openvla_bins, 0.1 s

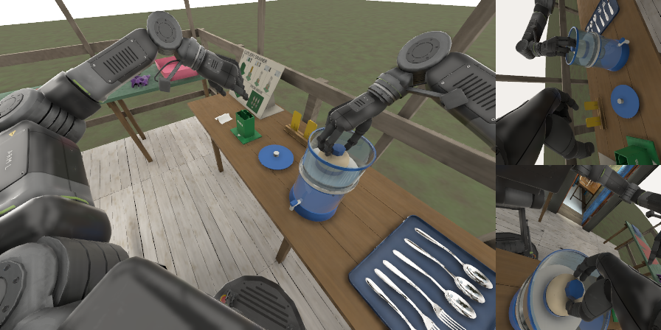R 239 -45 443, 2 66 75, -98 16 -12, 44, tips 15 17 124, 24 76 125, 6 77 125, -10 40 66, -22 39 59. L -43 -223 526, 29 12 95, -90 -31 31, 45, tips 15 -6 125, 15 -87 126, 6 -44 74, -10 -41 65, -22 -39 60. Base. Head 24 45. Camera 575, -2 -66 -75

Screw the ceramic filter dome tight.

128 128 128 128 127 128 119 128 128 128 128 128 128 128 128 128 128 128 128 128 128 128 128 128 128 128 128 128 118 128 128 128 128 128 128 128 128 128 128 128 128 128 128 128 128 128 128 128 128
